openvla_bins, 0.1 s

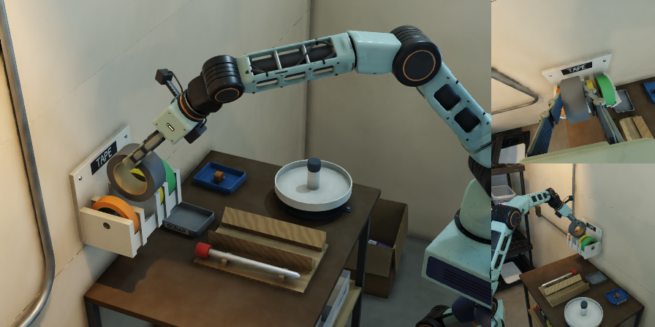R -214 -21 1539, -62 46 64, 40 -51 76, 47. Base. Camera 1176, -1 -83 -56

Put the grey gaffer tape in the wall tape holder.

127 128 129 128 128 128 70 128 128 128
